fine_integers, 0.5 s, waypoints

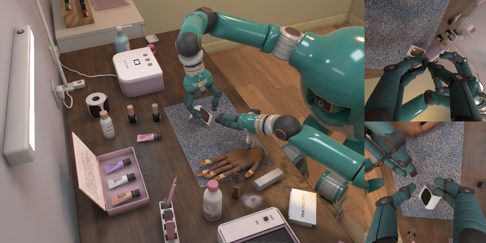R 547 -213 107, -10 20 -98, 90 -40 -17, 37, tips 0 -28 146, 12 26 147, -12 26 146. L 521 -157 86, 12 -91 -39, 73 -19 66, 6, tips 0 13 145, 12 -13 147, -12 -8 145. Camera 1111 417 818, -44 -60 -67, -77 63 -5
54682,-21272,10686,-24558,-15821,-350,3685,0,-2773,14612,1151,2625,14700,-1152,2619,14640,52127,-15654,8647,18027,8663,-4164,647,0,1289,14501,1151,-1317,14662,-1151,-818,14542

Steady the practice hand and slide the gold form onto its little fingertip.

54655,-21293,10671,-24823,-15355,-217,5317,0,-3938,14500,1152,3825,14600,-1151,3819,14640,52115,-15301,8703,18062,8607,-4207,0,0,944,14369,1152,-648,14436,-1151,-737,14532
